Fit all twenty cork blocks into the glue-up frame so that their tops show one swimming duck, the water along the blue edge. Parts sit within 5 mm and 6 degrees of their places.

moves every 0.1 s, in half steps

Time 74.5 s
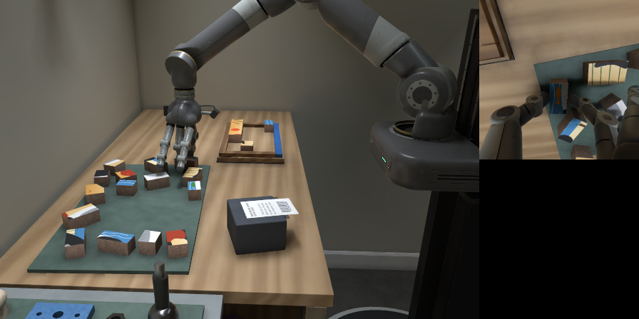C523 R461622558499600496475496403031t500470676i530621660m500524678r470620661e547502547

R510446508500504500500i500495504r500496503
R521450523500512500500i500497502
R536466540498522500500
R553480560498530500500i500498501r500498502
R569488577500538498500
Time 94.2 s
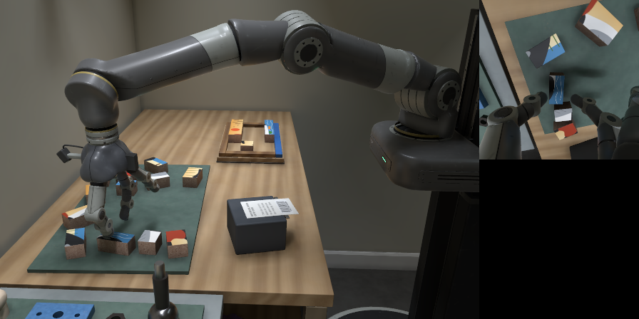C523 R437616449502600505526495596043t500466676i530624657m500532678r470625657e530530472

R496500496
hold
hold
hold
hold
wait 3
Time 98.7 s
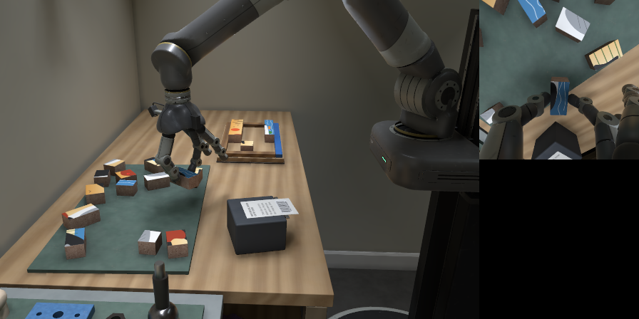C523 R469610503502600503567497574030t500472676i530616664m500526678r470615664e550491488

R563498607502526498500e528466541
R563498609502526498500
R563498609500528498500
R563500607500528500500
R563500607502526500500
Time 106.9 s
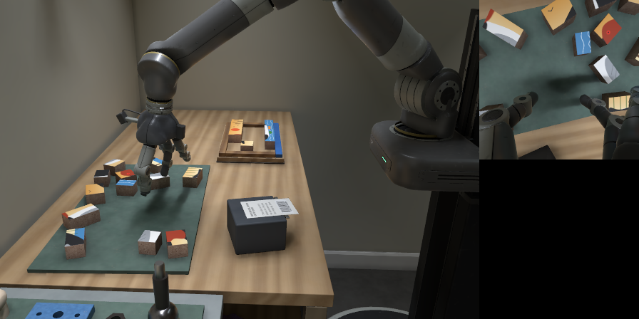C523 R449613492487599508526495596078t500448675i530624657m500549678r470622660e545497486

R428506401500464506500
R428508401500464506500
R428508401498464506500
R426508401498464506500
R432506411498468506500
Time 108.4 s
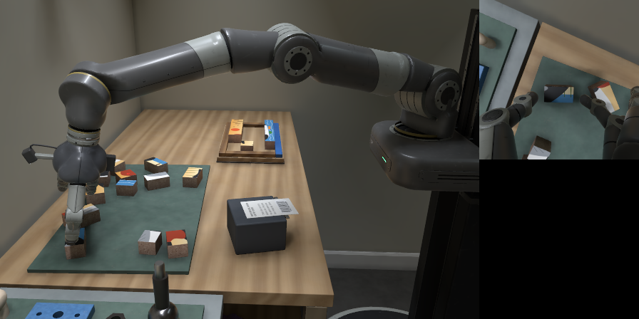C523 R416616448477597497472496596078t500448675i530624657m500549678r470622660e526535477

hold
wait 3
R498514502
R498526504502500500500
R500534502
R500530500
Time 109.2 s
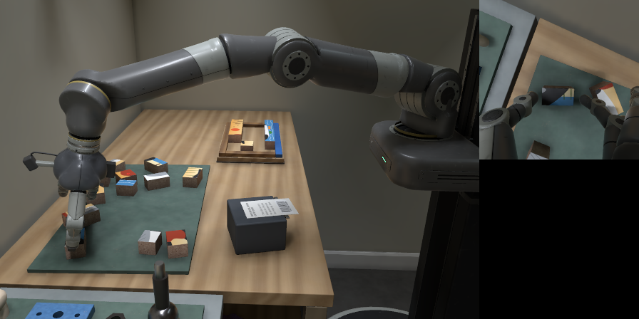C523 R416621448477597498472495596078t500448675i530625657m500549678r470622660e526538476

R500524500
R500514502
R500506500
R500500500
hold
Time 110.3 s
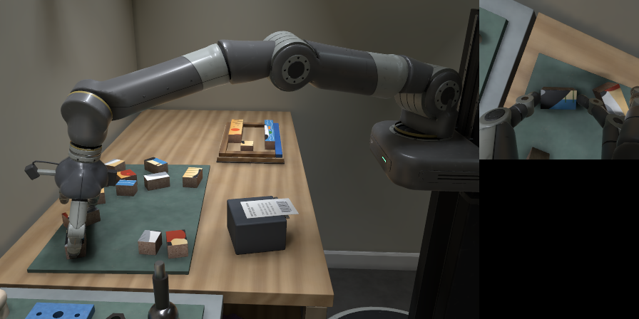C523 R416624448477597498472495596067t500454676i530625657m500543678r470621660e525539476

Rt500505500m500495500
Rt500500501m500499500
Rt500501500i500497503m500497499r500502498
R500492500i500495505r500500499
R500476500t500503500i500494505r500499500
R502458504i500497502m500497500
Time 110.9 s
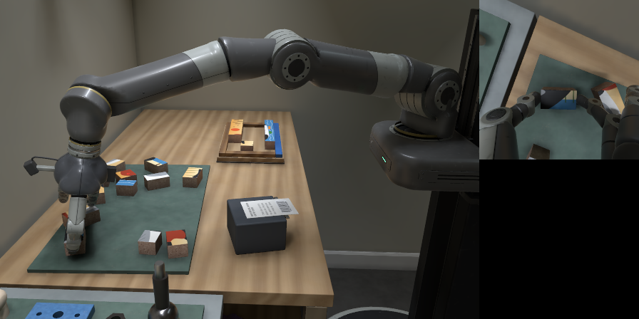C523 R416621448477597498472495596064t500454676i530619662m500542678r470616664e526538476

R507444512i500499501
R515448527i500497502r500504497
R526464547500502498500
R537482570500504498500i500498501
R546490590500506500500i500499501
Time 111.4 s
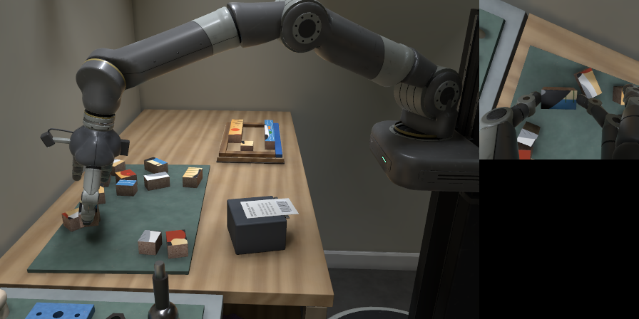C523 R423611461477597498474496596064t500455676i530616664m500542678r470619662e531520480

R554494601500506500500
R557496605
R557498607500504498500
R557496607500506498500
R555496607502506498500
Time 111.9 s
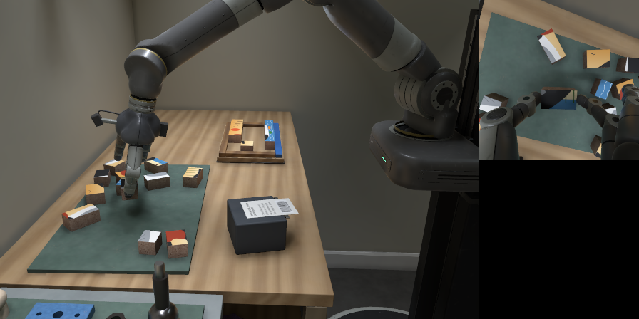C523 R438610490477597499478496597064t500455676i530616665m500542678r470619662e541499493

R555496607502506498500e532456551
R555498607500506498500
R557498609500506498500
R557498607500506498500
R555498605500506498500
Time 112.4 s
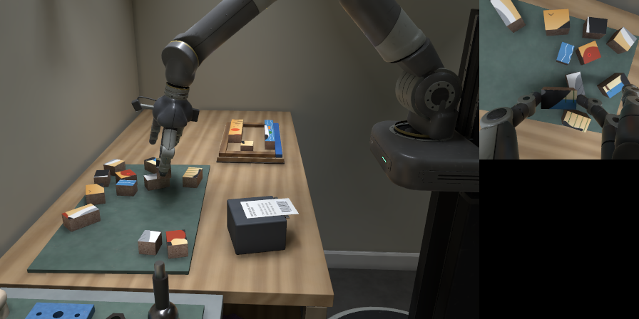C523 R454610520477597500483496599064t500455676i530616665m500542678r470619662e550488507

R555498609500506498500
R557498609500506500500
R557498607500506500500
R555500605500506498500
R555502607502506498500
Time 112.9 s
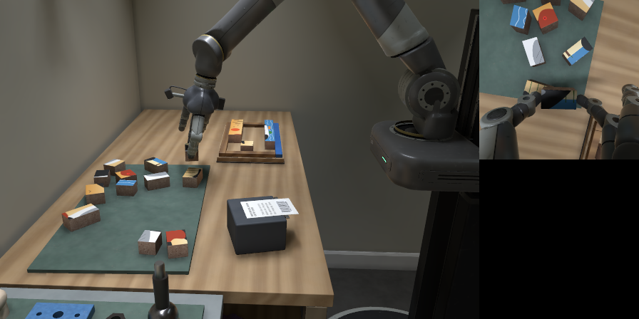C523 R469610549477597502489496599064t500455676i530616665m500542678r470619662e558483520

R555500609502506500500
R557498607500506500500
R557500607500506498500
R555502607500506498500
R555502607
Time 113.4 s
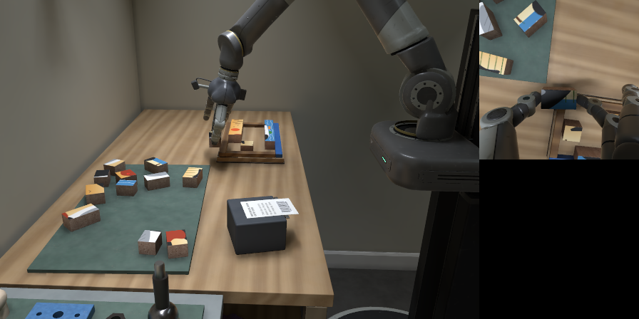C523 R483610576478597503494496600064t500455676i530616665m500543678r470619662e564481532

R555500607500504500500
R557502607500506500500
R557504607500506500500
R555502609502506500500
R555502609502506500500
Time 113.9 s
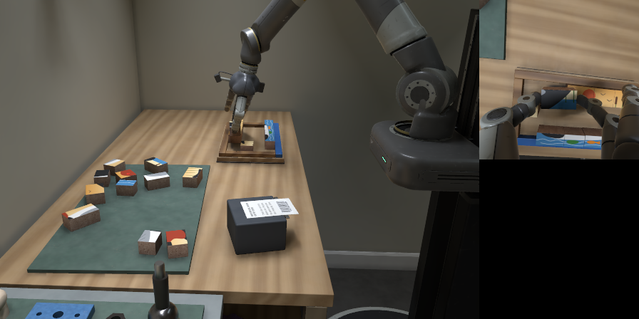C523 R500610609478597504499495600064t500455676i530616665m500542678r470619662e568484545

R555502607500506500500
R557502607500506500500
R557502607500506500500e519524559
R552502600502506500500
R546504586502506500500
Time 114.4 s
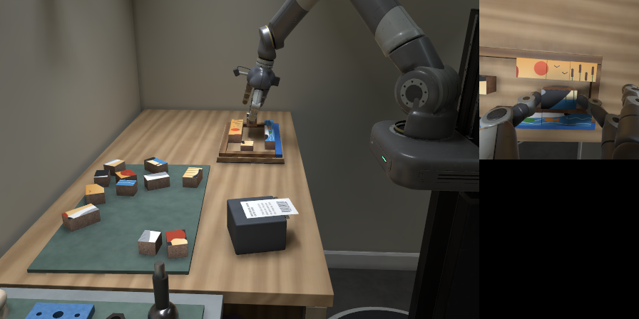C523 R515611637478597505504496600064t500455676i530616665m500543678r470619662e572490560

R537504568
R528500551
R518500535502502500500
R511500521
R504500510
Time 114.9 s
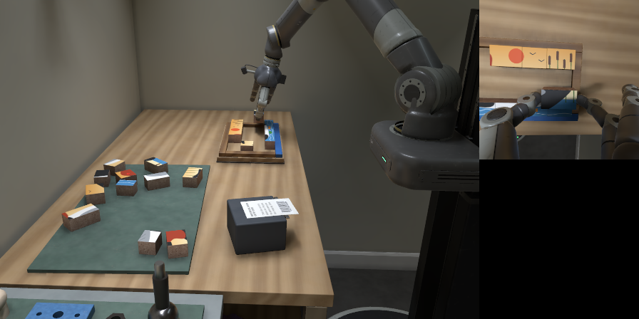C523 R520612648478597506506495600064t500455676i530616665m500543678r470619662e574495567

hold
hold
R500498498
hold
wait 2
R500500498
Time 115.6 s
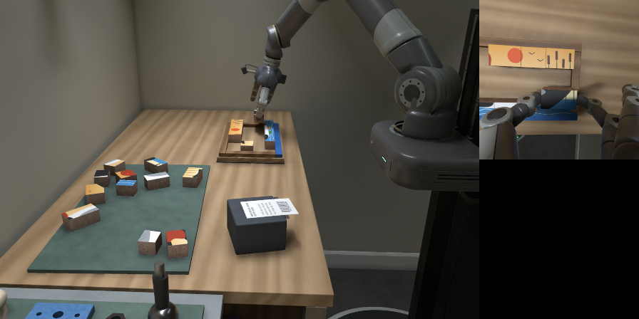C523 R521612648478597506506495600064t500455676i530616665m500543678r470619662e574495567

R502500498
hold
hold
R500500500498500500500
hold
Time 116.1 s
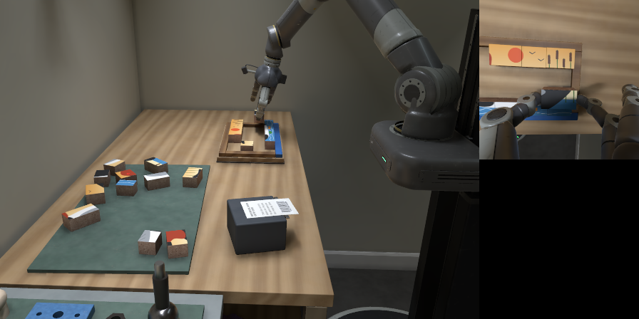C523 R521612648478597506506495600064t500455676i530616665m500543678r470619662e574495567

R498504500
R498508500500502502500
R498518498
R502528500
R500530500
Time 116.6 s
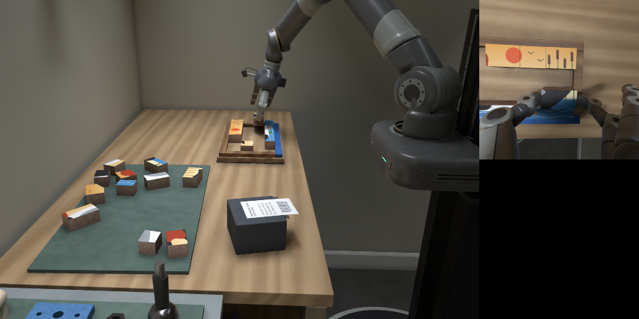C523 R521615648478597505507496600064t500455676i530616665m500543678r470619662e574496569

R500526500
R504520502
R506516504
R504512502
R500506500
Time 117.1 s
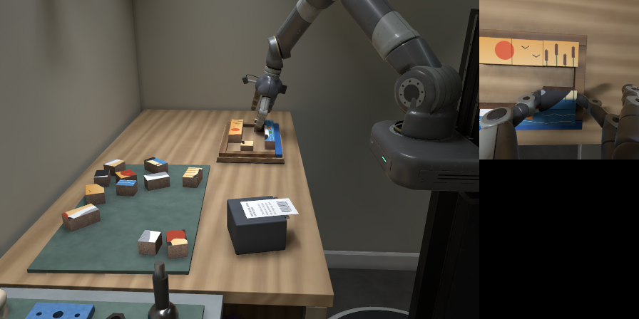C523 R521621648478597505507496600064t500455676i530616665m500542678r470619662e573499571

hold
hold
R500502500t500502500
Rt500501500m500499500
R500502500t500499500m500501500
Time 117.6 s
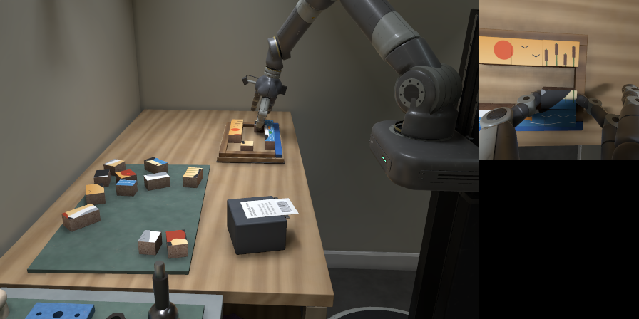C523 R521621648478597506507496600064t500455676i530616665m500542678r470619662e573499571

Rt500498500m500502500
Rt500496500m500504500
Rt500495500m500505500
Rt500495500i500504497m500505500r500502498
Ri500506495r500504497
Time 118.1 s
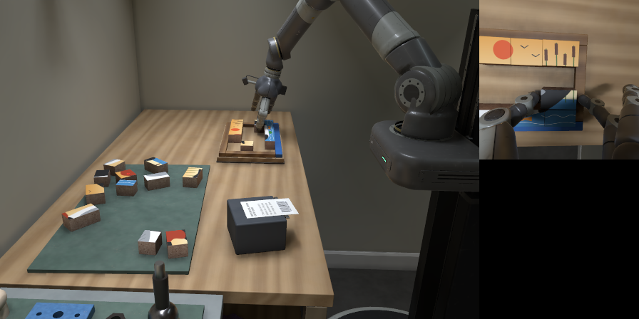C523 R521622648478597506507496600074t500450676i530616664m500547678r470619662e573499571

Ri500507494r500504496
Ri500505495r500505496
Ri500504497
Rr500502498
hold
Rt500501500m500498500
R496482496500496500500t500505500m500495500
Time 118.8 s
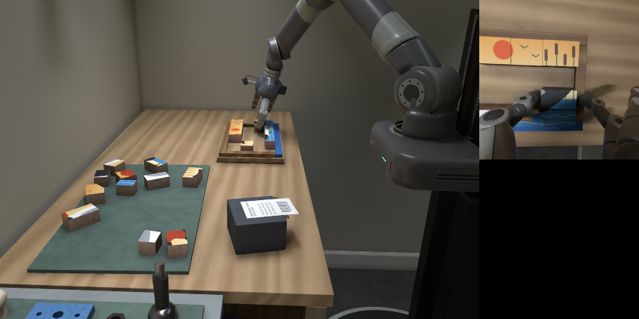C523 R521622648478597506507496600077t500449676i530624657m500549678r470624657e573499571

R488458489500490498500
R473454473500478496500t500505500m500495500
R456470456500464494500t500505500m500496500
R437486439500450492500t500502499i500498501r500498502
R419492422500436490500i500500499m500499500r500501500
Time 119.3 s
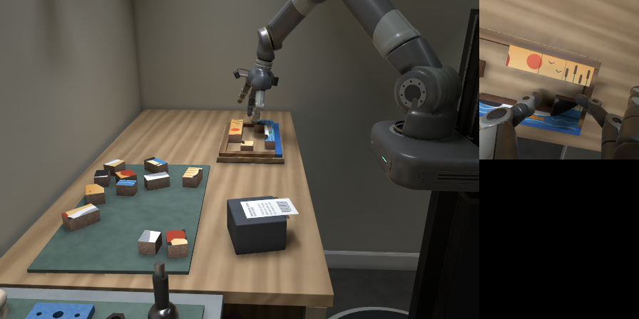C523 R514613641480598502485495599065t500454676i530624657m500543678r470624657e571496566

R412494414503428488500t500501500i500501499
R410496410507426488500t500501500
R410496410506428490500
R412496410508428492500
R412496412510426492500
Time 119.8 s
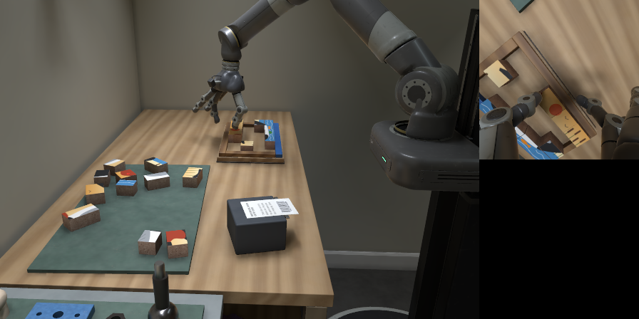C523 R488612615492600497421495561063t500456676i530625657m500542678r470624658e560498559

R412498410510428494500
R410498410510428496500
R412498410510428496500
R412500410512428499500
R412502408512428503500
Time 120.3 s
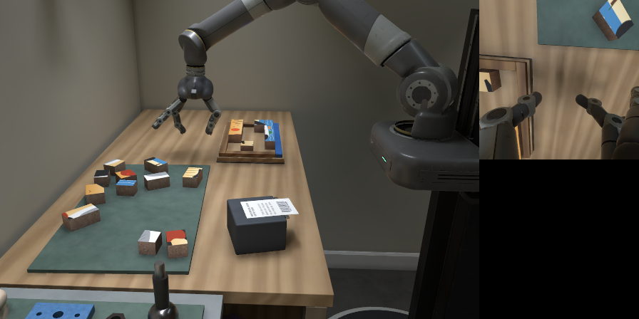C523 R463612590496600503400496494063t500456676i530625657m500542678r470624658e548503550

R414502410512428505500
R414504412510428504500
R412504410510426506500
R414506410510426508500
R414506410508428510500
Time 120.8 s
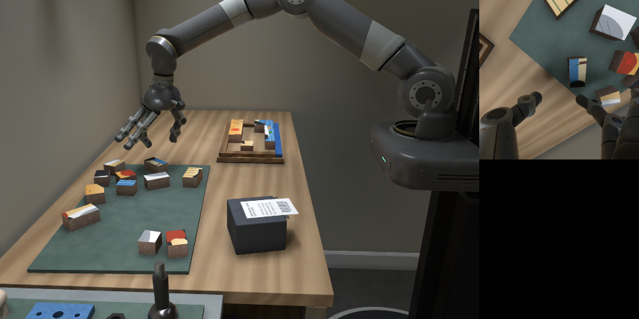C523 R441612568489599507424496436063t500456676i530625657m500542678r470624658e538510541

R414506412508428510500
R414508414505428512500
R414508414503428512500
R421508422501434512500
R433510433501444512500
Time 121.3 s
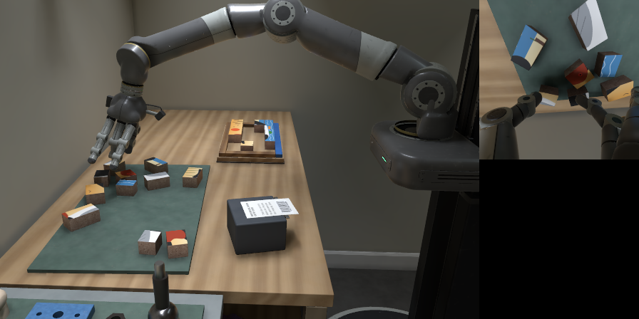C523 R416615541476597499489496401063t500456676i530625657m500542678r470624658e528525536

R448508450500456510500
R462504462498468506500
R475502479500480504500
R485502487500488504500
hold
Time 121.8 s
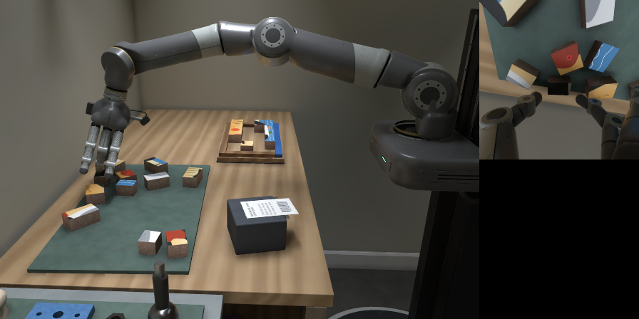C523 R406616532472596492517496402063t500456676i530625657m500542678r470624658e523537532

R498500500
hold
hold
R500512500
R500526500
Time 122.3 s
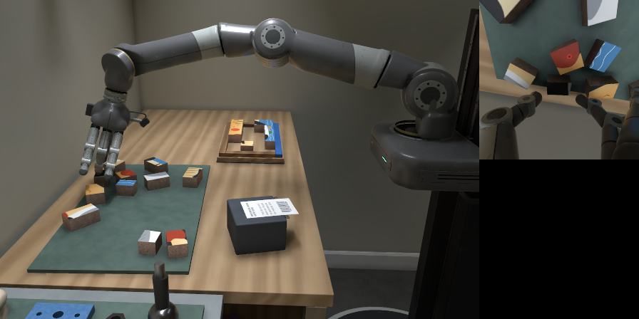C523 R406618531472596491517496402063t500456676i530625657m500542678r470624658e523537532

R500534500
R500532500
R502524500
R500514500
hold
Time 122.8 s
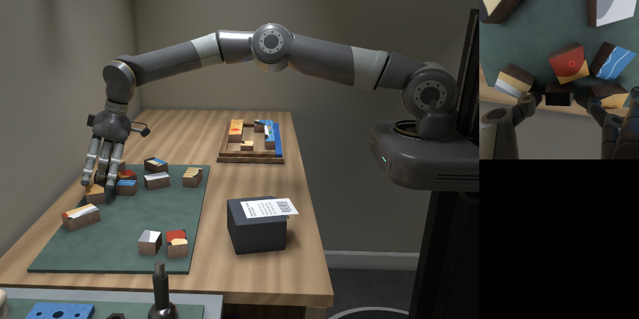C523 R406624531472596491517496402063t500456676i530625657m500542678r470624658e522540532

hold
R502500500
hold
hold
Rt500504500m500496500
Rt500505500m500495500
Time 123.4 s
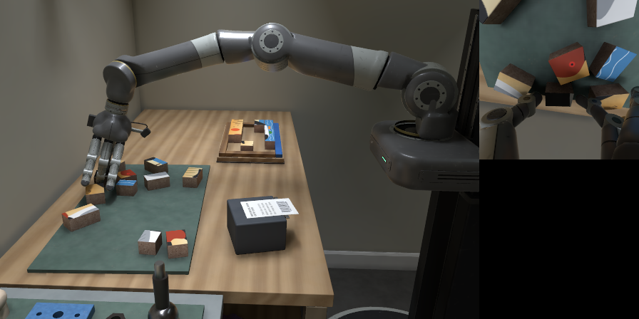C523 R406624531472596491517496402061t500457676i530625657m500541678r470624658e522540533

Rt500505500m500495500
Rt500505500m500495500
Rt500505500m500495500
Rt500505500m500495500
Rt500505500m500495500
Rt500501499i500499501m500497499r500501499
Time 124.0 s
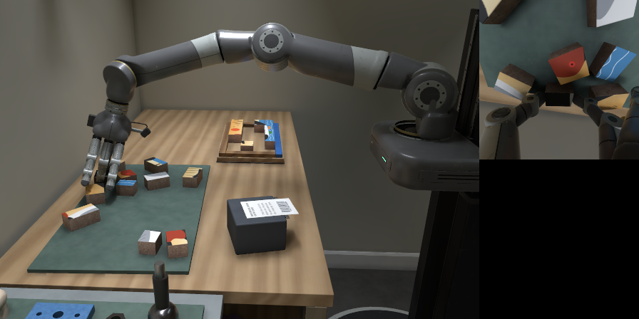C523 R406624531472596491517496402048t500463676i530625657m500535679r470624658e522540532

R500498500i500496504m500496499r500499501
R500484500i500494505m500497499r500498502
R500466500t500502500r500497502
R508450504500506500500i500497502
R518446511500514500500i500497502r500498501
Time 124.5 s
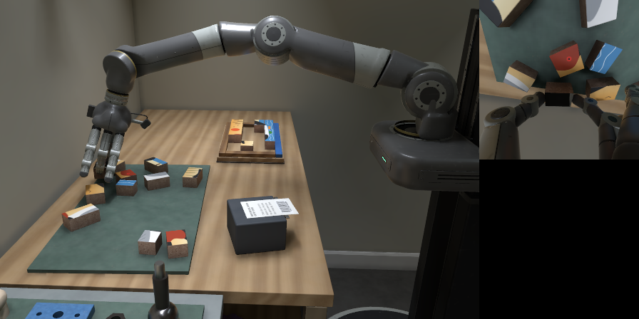C523 R407616532471596492514496401048t500462676i530619662m500534678r470620661e524536533

R535456522500530500500i500497502r500496503e533424524
R553472532500544500500e543412524
R568484543500556500500e548404506
R578490550500566500500e547404482
R586494552498572498500e543416472
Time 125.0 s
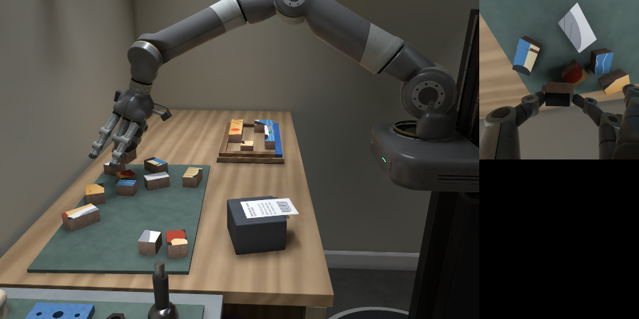C523 R424611543470595507465496407048t500462676i530616664m500534678r470616664e535511535

R591496558498578498500
R597496564500584498500
R599496565502586498500
R599496563500588496500
R599498565500588496500
